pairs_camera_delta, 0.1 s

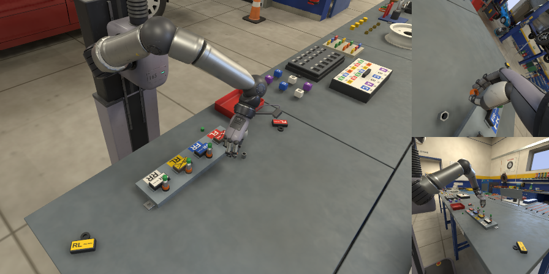R 87 46 858, -5 73 68, -54 55 -64, 11, tips 13 25 104, 20 49 106, 6 49 105, -9 35 49. Base. Camera 1524, 4 -74 -68

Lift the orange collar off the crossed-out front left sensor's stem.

position x=-1 y=+27 z=+24 rotation rx=-0.2 ry=+0.1 rz=-0.2 grip=-11 thumb thumb_x=+0 thumb_y=+6 thumb_z=-2 index index_x=-1 index_y=-4 index_z=-1 middle middle_x=-1 middle_y=-4 middle_z=-2 ring ring_x=+0 ring_y=+1 ring_z=-1 | base forward=+0 left=+0 turn_left=+0.0
